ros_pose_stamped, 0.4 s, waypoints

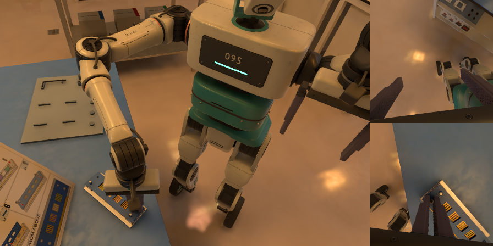R 519 -67 44, 0 1 -100, 57 -82 0, 9. L 263 264 315, 0 0 -100, 0 -100 0, 128. Base. Camera 737 162 745, -61 -30 -74, -51 86 7
right_pose: {position: {x: 0.5193, y: -0.0674, z: 0.0438}, orientation: {x: -0.953, y: -0.302, z: -0.002, w: 0.002}}
right_gripper: {position: 0.0088}
left_pose: {position: {x: 0.2628, y: 0.2642, z: 0.3151}, orientation: {x: 1.000, y: 0.000, z: 0.000, w: 0.000}}
left_gripper: {position: 0.1280}
base: {forward: 0.0000, left: 0.0000, turn_left: 0.000}

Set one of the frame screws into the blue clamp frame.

right_pose: {position: {x: 0.5201, y: -0.0684, z: 0.0414}, orientation: {x: -0.978, y: -0.209, z: -0.003, w: 0.002}}
right_gripper: {position: 0.0000}
base: {forward: -0.0001, left: 0.0000, turn_left: 0.000}
